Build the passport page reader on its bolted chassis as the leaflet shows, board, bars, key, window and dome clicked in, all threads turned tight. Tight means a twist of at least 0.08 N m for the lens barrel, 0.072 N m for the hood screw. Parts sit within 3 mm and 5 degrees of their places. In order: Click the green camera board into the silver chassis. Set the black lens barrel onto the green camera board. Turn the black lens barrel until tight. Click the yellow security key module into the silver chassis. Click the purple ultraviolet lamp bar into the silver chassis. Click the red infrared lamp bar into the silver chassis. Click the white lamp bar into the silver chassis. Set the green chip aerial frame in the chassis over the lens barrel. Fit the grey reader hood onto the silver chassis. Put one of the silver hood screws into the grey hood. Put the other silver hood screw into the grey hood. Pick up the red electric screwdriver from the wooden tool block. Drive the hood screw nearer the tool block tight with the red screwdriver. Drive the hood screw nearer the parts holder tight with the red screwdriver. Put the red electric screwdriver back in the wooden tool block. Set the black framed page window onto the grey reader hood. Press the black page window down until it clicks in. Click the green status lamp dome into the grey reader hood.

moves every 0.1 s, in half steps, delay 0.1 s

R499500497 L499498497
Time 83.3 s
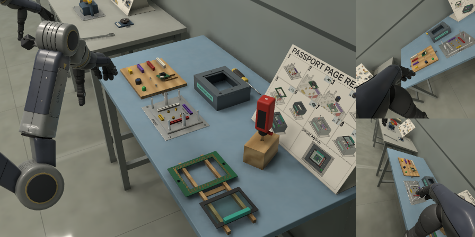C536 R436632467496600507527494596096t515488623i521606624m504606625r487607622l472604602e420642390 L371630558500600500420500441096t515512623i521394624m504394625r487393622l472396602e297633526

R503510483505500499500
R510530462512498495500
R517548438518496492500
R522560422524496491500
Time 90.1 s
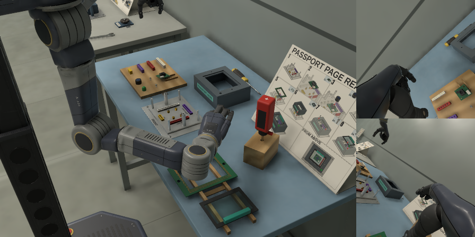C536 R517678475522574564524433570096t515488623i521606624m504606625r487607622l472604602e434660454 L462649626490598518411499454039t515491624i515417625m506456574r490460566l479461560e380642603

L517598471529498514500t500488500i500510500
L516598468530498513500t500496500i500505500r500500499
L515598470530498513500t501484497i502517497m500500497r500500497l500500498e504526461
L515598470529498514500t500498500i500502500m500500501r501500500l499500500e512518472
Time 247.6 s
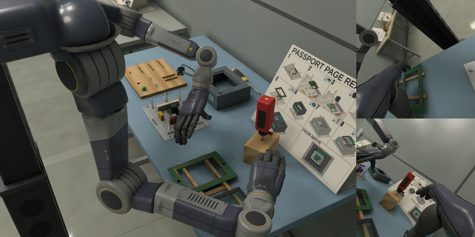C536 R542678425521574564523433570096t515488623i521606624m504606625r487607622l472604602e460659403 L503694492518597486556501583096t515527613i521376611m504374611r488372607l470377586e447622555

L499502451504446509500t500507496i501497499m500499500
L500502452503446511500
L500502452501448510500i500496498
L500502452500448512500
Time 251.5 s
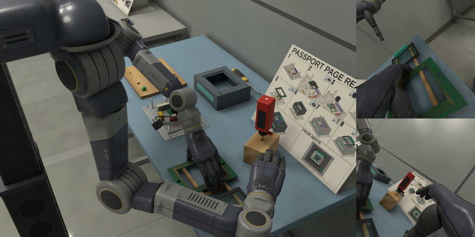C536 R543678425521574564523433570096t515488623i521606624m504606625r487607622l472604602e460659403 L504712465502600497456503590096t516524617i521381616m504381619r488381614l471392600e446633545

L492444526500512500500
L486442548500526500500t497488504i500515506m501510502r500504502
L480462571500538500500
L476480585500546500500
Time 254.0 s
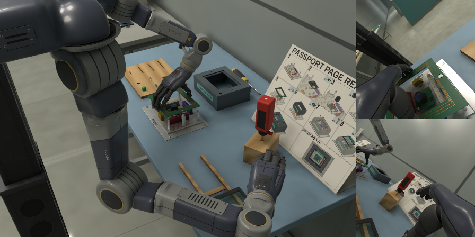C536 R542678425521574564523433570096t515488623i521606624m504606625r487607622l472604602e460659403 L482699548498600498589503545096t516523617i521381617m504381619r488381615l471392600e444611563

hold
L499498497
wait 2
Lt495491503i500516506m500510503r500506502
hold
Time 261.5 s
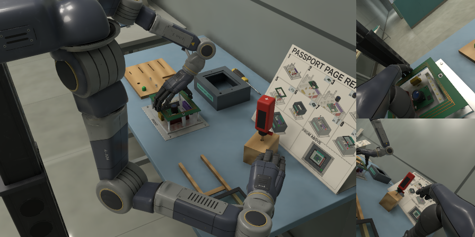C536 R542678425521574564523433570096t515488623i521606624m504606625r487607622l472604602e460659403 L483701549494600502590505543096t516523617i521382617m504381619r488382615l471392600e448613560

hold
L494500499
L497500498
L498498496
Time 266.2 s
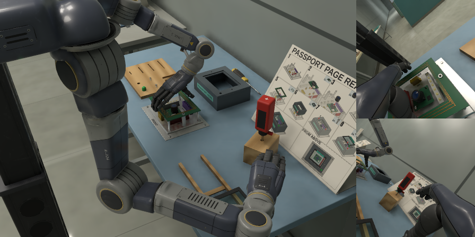C536 R542678425521574564523433570096t515488623i521606624m504606625r487607622l472604602e460659403 L483701549495600500589504544096t515532611i522375612m504374613r487374609l471379588e446612562

L497464501
L497472501
hold
L498496499
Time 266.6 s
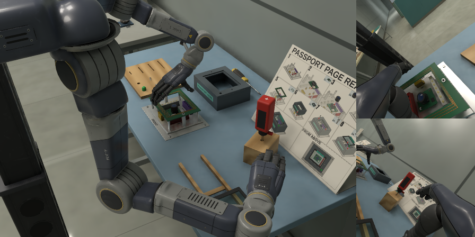C536 R542678425521574564523433570096t515488623i521606624m504606625r487607622l472604602e460659403 L483694549495600499590504544096t515532611i522375612m504374613r487374609l470378588e445609564

hold
hold
R497498473
R498498443
R498498420
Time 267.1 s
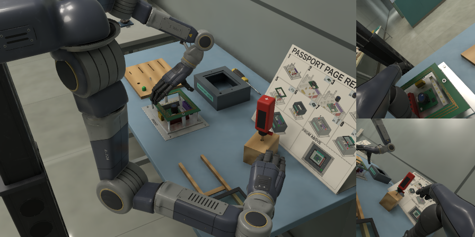C536 R542678421521574564523433570096t515488623i521606624m504606625r487607622l472604602e462659401 L483694549495600499590504544096t515532611i522375612m504374613r487374609l470378588e445609564

R497498406
R498496400
R497496401
R498496404
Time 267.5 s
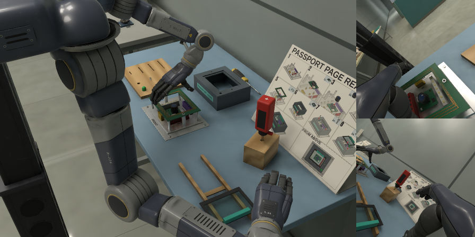C536 R542678401522574564523432570096t515488623i521606624m504606625r487607622l472604602e469656392 L483694548495600499590504544096t515532611i522375612m504374613r487374609l470378588e445609564

R498496408
R497496425497500501500
R497498445
R498498471
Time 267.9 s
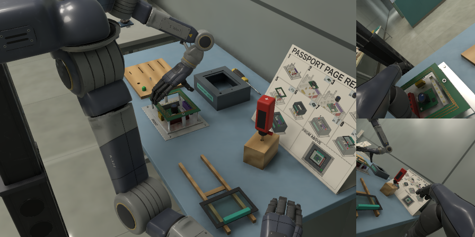C536 R542677383521574564523433570096t515488623i521606624m504606625r487607622l472604602e475651381 L483694548495600499590504544096t515532611i522375612m504374613r487374609l470378588e445609564

R498498492
hold
hold
hold
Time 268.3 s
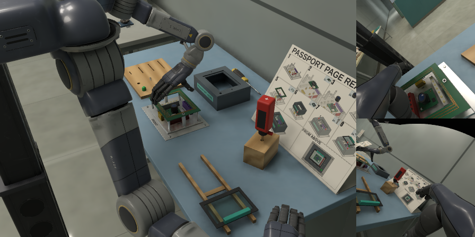C536 R543677381521574563524433570096t515488623i521606624m504606625r487607622l472604602e476651380 L483694548495600499590504544096t515532611i522375612m504374613r487374609l470378588e445609564

hold
R495498501
hold
hold
hold
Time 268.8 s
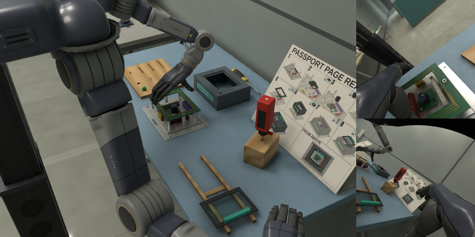C536 R542677381521574563524433571096t515488623i521606624m504606625r487607622l472604602e475651381 L483694548495600499590504544096t515532611i522375612m504374613r487374609l470378588e445609564

L497486501
L497474501
L497470501
L497474501
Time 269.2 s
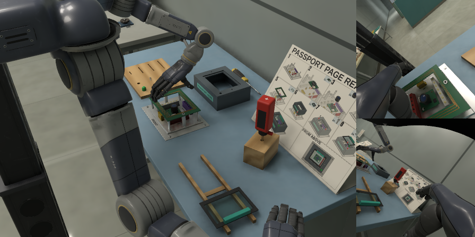C536 R542677381521574563524433571096t515488623i521606624m504606625r487607622l472604602e475651381 L483690549495600500590504544096t515532611i522375612m504374613r487374609l470378588e444607565

L498482499
hold
hold
hold
hold
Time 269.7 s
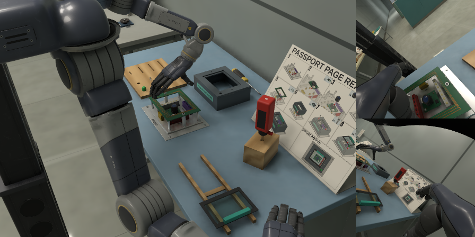C536 R542677381521574563524433571096t515488623i521606624m504606625r487607622l472604602e475651381 L483688548495600499590504544096t515532611i522375612m504374613r487374609l470378588e444606566

hold
L496500500
hold
hold
L497500501
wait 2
B503506500
B509516500
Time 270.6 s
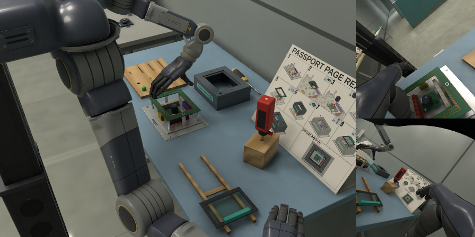C536 R542677381521574563524433571096t515488623i521606624m504606625r487607622l472604602e475651382 L482688549495600499590504544096t515532611i522375612m504374613r487374609l470378588e443606567

B515527500
B520537500
B524546500
B528552500
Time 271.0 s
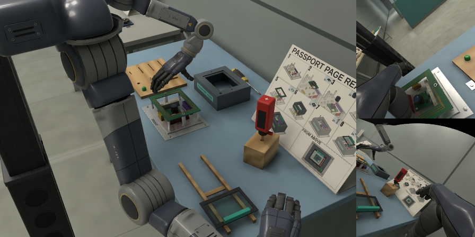C536 R543678395521574563524433570096t515488623i521606624m504606625r487607622l472604602e475651399 L483688563495600500590504544096t515532611i522375612m504374613r487374609l470378588e444606584

B530555500
B530556500
B529554500
B527551500
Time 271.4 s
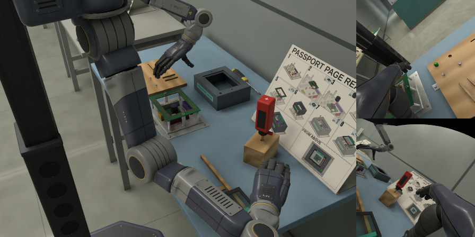C536 R543677423521574563524433571096t515488623i521606624m504606625r487607622l472604602e477651426 L484688591495600499590505544096t515532611i522375612m504374613r487374609l470378588e445606611

B524545500
B520537500
B515527500
B509516500
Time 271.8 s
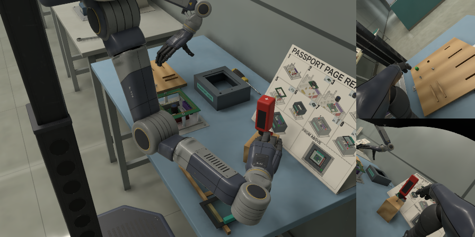C536 R544677445521575563524434571096t515488623i521606624m504606625r487607622l472604602e477651445 L484689612495600499590505544096t515532611i522375612m504374613r487374609l470378588e445606630

hold
hold
hold
hold
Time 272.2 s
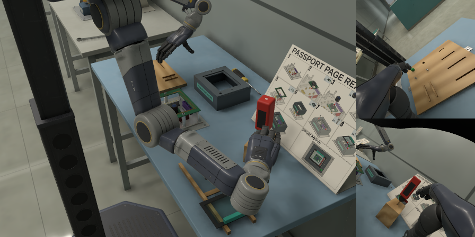C536 R544677446521574563524433571096t515488623i521606624m504606625r487607622l472604602e477651446 L484688614495600499590504544096t515532611i522375612m504374613r487374609l470378588e445606632

hold
hold
R498498503
hold
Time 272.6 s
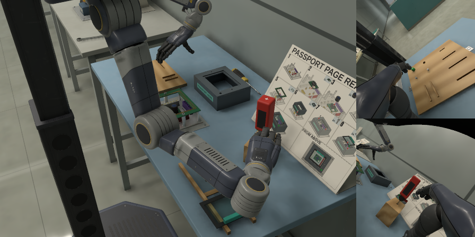C536 R544677447521574563524433571096t515488623i521606624m504606625r487607622l472604602e477651446 L484688615495600499589505544096t515532611i522375612m504374613r487374609l470378588e445606631

hold
Li499501500
Lt500497502i499504503m500502501r500500501
Lt502492507i500510508m500507506r500504504l500502502
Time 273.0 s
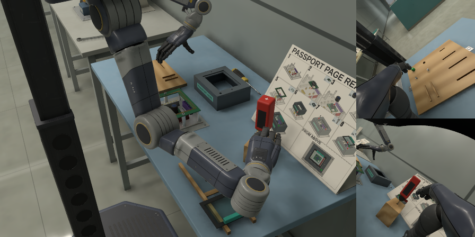C536 R544677447521574563524433571096t515488623i521606624m504606625r487607622l472604602e477651446 L484688614495600499590504544096t515532611i521376612m504374613r487374609l470378588e445606632

Lt501486510i500513510m500510508r500510508l501507507
Lt499484509i500513508m500512509r500513509l501510510
Lt499489505i500511505m500513507r500514509l501512510
hold
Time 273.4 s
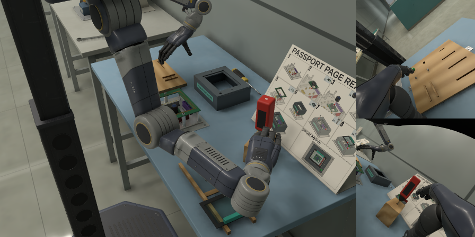C536 R544677447521574563524433571096t515488623i521606624m504606625r487607622l472604602e477651446 L484688614495600499590504544096t516516622i521390622m504386622r488386618l471387596e445606631

Lt500498501l500506504
hold
Lr500501500
L502498497500494500500t500494501i500510501m500506500r500507500l500504502
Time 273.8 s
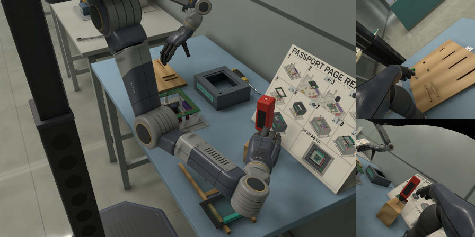C536 R544677447521574563524433571096t515488623i521606624m504606625r487607622l472604602e477651446 L484688614495600499590504544096t515512623i521394624m504393625r488393622l472397603e445606631

L518494485500480500500t500488501m500513500r500512500l500504502
L534492473502464501500t500492501i500508501r500511500l500505502
L546490464503450499500t499494500i500504500m500505500r500504500l500503501
L555488458503444499500t500496500i500504500r500502500
